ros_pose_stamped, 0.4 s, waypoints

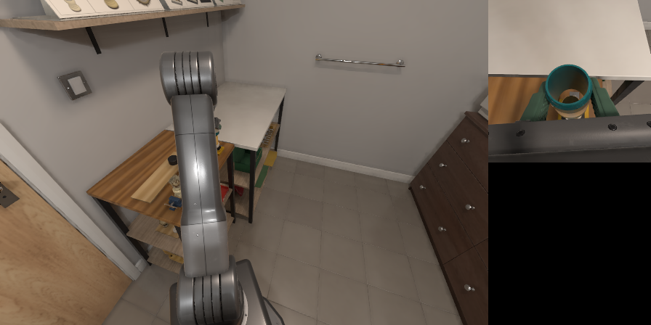R 765 -148 153, 65 -40 -65, -52 -85 0, 47. Base. Camera -87 -27 648, 72 -24 -66, -31 -95 0
pose: {position: {x: 0.7653, y: -0.1480, z: 0.1525}, orientation: {x: 0.873, y: -0.244, z: 0.405, w: 0.115}}
gripper: {position: 0.0474}
base: {forward: 0.0000, left: 0.0000, turn_left: 0.000}

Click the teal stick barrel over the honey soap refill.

pose: {position: {x: 0.7650, y: -0.1467, z: 0.1242}, orientation: {x: 0.874, y: -0.245, z: 0.404, w: 0.116}}
gripper: {position: 0.0360}
base: {forward: 0.0000, left: 0.0001, turn_left: 0.000}
